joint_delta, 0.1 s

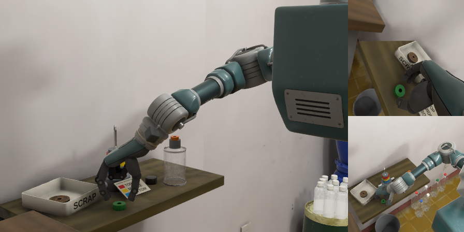R joints 79 11 -105 102 -143 57 -109, 470 178 35, 3 2 -100, 78 62 3, 40, tips 15 19 125, 24 74 125, 6 75 126, -10 40 66, -22 39 60. Torso joints 731. Base. Camera -334 798 412, 70 -69 -19, -70 -71 0

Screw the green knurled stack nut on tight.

R486496492488482493504501t500500500i500500500m500500500r500500500l500500500 B500500500
